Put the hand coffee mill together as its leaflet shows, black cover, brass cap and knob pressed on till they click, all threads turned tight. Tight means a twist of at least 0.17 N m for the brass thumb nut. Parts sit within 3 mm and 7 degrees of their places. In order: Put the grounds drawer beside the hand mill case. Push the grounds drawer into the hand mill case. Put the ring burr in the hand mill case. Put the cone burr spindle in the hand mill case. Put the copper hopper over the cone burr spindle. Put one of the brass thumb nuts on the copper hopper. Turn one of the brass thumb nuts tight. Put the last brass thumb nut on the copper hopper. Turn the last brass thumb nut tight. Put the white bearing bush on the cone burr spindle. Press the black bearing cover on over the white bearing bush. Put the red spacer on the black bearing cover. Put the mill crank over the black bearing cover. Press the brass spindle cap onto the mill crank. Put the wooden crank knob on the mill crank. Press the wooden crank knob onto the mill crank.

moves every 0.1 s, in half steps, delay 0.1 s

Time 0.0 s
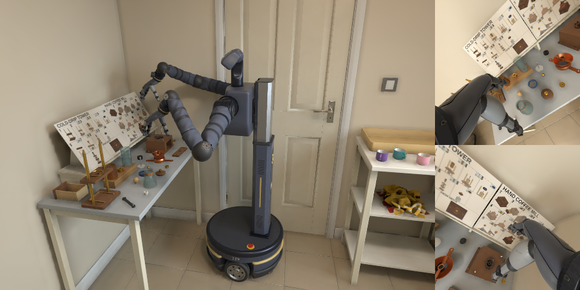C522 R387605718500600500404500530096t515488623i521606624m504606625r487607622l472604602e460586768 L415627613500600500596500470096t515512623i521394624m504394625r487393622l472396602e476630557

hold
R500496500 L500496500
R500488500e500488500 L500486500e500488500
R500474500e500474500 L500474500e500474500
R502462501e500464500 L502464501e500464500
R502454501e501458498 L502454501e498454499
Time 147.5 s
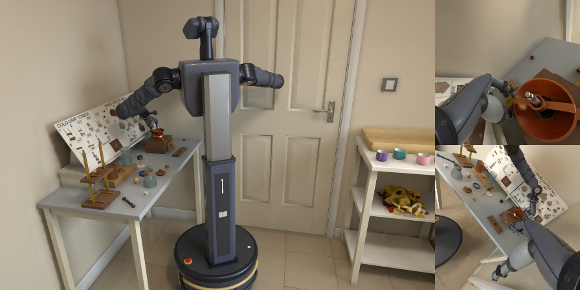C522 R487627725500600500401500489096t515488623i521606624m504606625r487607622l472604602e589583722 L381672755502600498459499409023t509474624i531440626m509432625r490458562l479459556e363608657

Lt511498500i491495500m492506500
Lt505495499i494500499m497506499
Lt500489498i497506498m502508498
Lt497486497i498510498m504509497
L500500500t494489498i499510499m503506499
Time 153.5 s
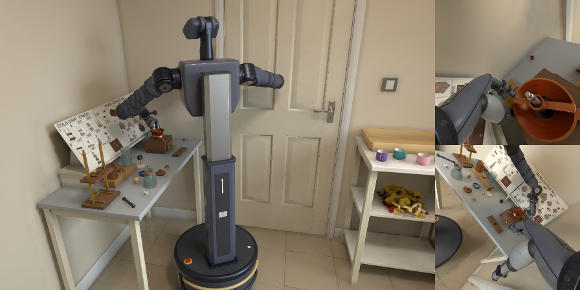C522 R487627725500600500401500489096t515488623i521606624m504606625r487607622l472604602e589583722 L381672754502600498459499409025t517475624i525435626m502435625r490458562l479459556e363608657

Lt501490499i496506499m501507499
Lt497485497i498510498m504509497
Lt494488497i499510498m504506498
Li500509498
Lt495489497i501509498m502503499
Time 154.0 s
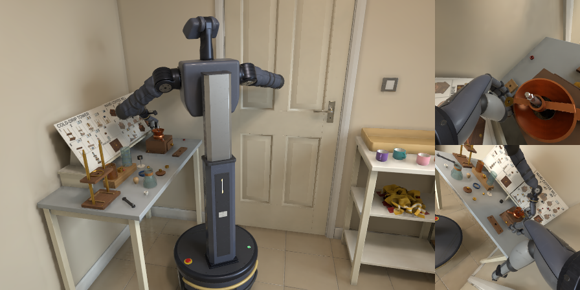C522 R487626725500600500401500489096t515488623i521606624m504606625r487607622l472604602e589583722 L381672755502600498459499409015t519469624i520437625m503442624r490458562l479459556e363608657

Lt495489497i502510498m503503499
Lt494488496m503503498
Li502511498m504503498
Lt495486496i501511497m504504497
Lt496485496i501511497m504504497
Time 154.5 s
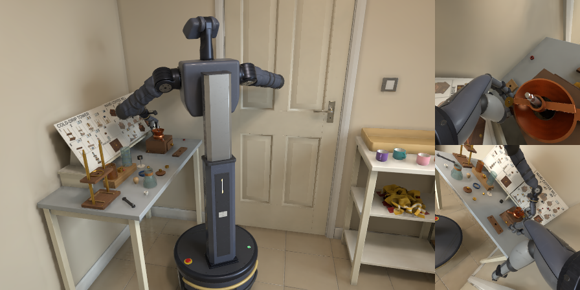C522 R487627725500600500401500489096t515488623i521606624m504606625r487607622l472604602e589583722 L381672755502600498460499409016t514471624i525440626m507439625r490458562l479459556e363608657

Lt497485497i499511498m502504498
Lt497499500i502503500m502499500
Lt498502500i503500500m501497500
Lt499504500i504498499m500495500
Lt501504500i502497500m498496500
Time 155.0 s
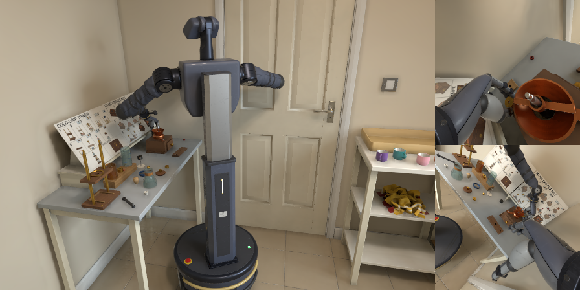C522 R487627725500600500401500489096t515488623i521606624m504606625r487607622l472604602e589583722 L381672755502600498460499409018t507471624i530443626m512435625r490458562l479459556e363608657

Lt506503500i498494500m494499500
Lt511501500i493492500m490503500
Lt513499500i490493500m489506500
Lt509497500i492497500m493506500
Lt503492499i495503499m499507499
